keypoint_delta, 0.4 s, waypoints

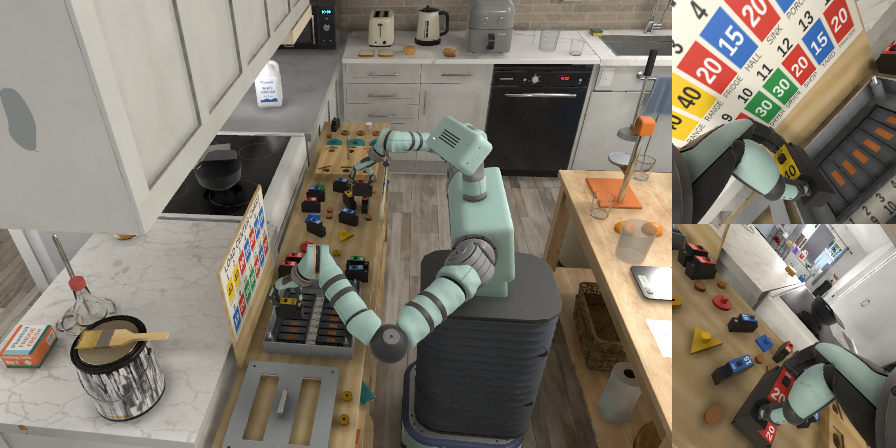R 56 1020 1670, 0 100 -1, -99 0 14, 42, tips 13 11 105, 17 66 105, 4 66 105. L -179 1032 1058, -1 100 -1, 99 1 -15, 43, tips 13 -10 105, 17 -65 105, 3 -66 105. Base. Camera 2012, -2 58 81, 100 4 0

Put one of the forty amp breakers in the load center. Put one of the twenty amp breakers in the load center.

R500500500486499502515499498t501522496i499486498m500491498 L499505486487499497516500492t501478496i500515497m500507499 B500500500
